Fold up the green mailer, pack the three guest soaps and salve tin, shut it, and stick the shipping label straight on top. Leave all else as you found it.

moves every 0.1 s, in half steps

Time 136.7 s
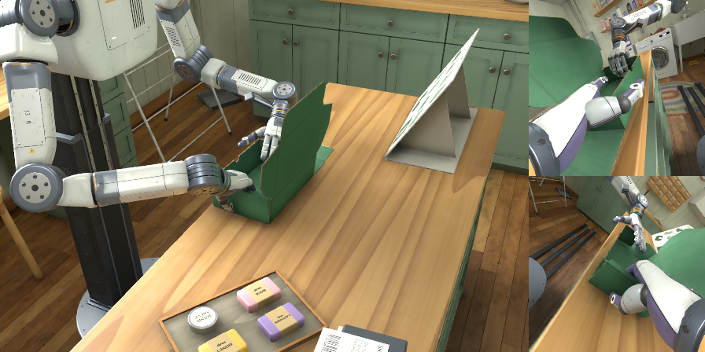C533 R476701522507599514546484588004t516541622i521560625m505560624r487560621l472560609e386653477 L496704576472586457497544590074t591441583i527357597m504347602r482355597l460377585e442660656

Rt500504499i500493498m500496498
Rt499503499i499494498m500497498
Rt499502500i499493498
Ri499494498m500498499r499501500
hold
Rt500504499i500496499 L500498500
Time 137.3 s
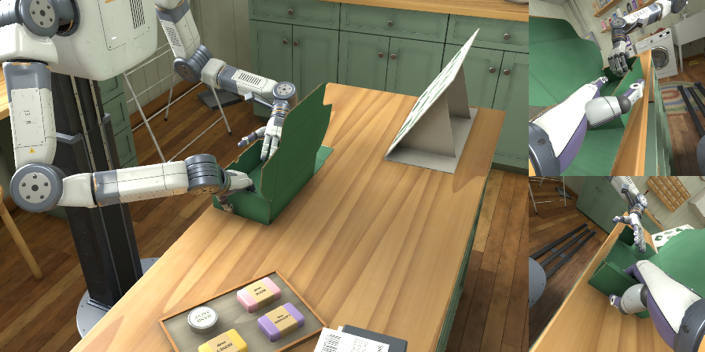C533 R476701522507599514546484588006t515538623i520559625m504559624r487561621l473560609e386653477 L496704576472586457497544590074t591441583i527357597m504347602r482355597l460377585e442660656

L499466497503502497500
L496422492508506494500
Rm500498499 L493400483518514485500
L487410472529524478500
L483424464538530471500
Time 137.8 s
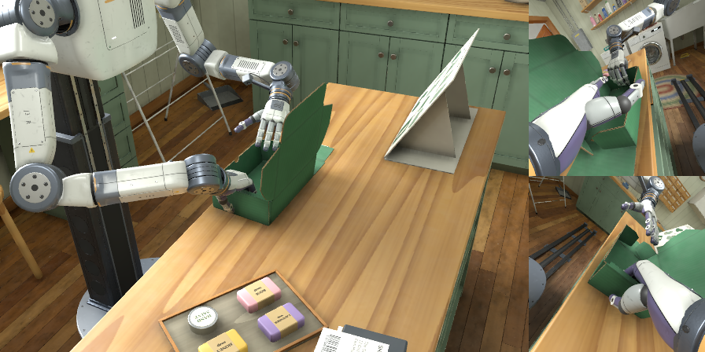C533 R476701522507599514546484588006t515538623i521559625m504559624r487561621l473560609e386653477 L494689573477592469508534594074t591441583i527357597m504347602r482355597l460377585e447657661

L484430460541532470500
L484440462541532470500
L484456462541532470500e585490446
L481472464541532470500e575492433
L481482464540532472500
